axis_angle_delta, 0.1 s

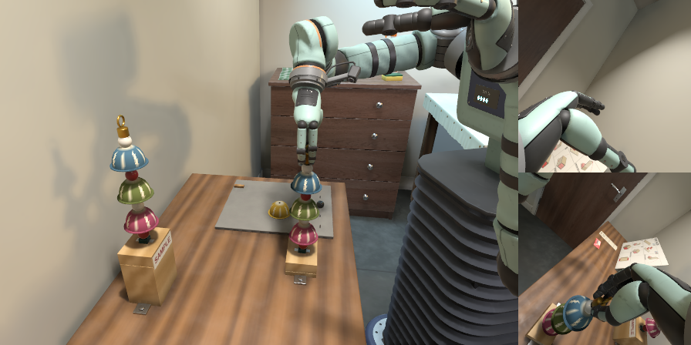R 524 74 239, -1 0 -100, 41 91 0, 7, tips 11 28 104, 20 47 105, 5 49 105. L 546 315 475, 94 -35 1, -33 -88 -34, 81, tips 13 10 103, 18 -89 104, 3 -90 105. Base. Camera 690 601 483, -13 -88 -45, -99 16 -1

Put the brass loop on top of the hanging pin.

right position: 0.0 0.1 0.0; rotation: -0.01 -0.01 -1.00 22.5; gripper: 0.0; thumb: 0.2 1.0 -0.3; index: -0.1 -0.5 -0.2; middle: 0.0 -0.5 -0.3
left position: 0.0 0.0 0.0; rotation: 0.86 -0.46 0.23 0.1; thumb: 0.0 0.0 0.0; middle: 0.0 0.0 0.0
base: 0.0 0.0 0.0
